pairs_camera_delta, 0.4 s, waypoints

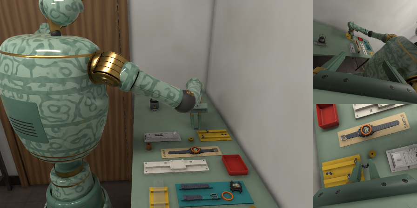R 202 118 1230, 3 100 -4, -100 3 -5, 21. L -443 -302 1278, 80 49 -33, -39 1 -92, 110. Base. Camera 1499, 0 -90 -43

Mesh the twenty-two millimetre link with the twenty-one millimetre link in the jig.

R: position x=-60 y=+0 z=-1 rotation rx=-0.2 ry=+29.1 rz=+14.7 grip=-3 | L: position x=-1 y=+0 z=-1 rotation rx=+0.2 ry=-0.1 rz=-0.1
